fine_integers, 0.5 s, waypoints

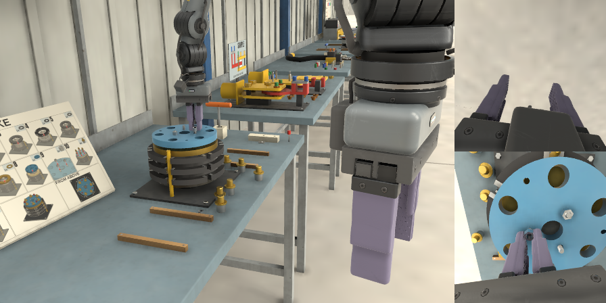R 23 -630 190, 0 0 -100, 50 -86 1, 12. L 600 129 332, 0 0 -100, -100 -9 0, 64. Base. Camera 927 234 523, -73 -60 -32, -63 78 -3
2306,-62969,18975,30293,8152,53,1211,59981,12933,33186,-23171,21201,-40,6400,0,0,0

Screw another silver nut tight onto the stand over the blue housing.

2199,-62760,18479,31206,3507,-84,818,59960,12928,33176,-23172,21203,-38,6400,-6,-1,0
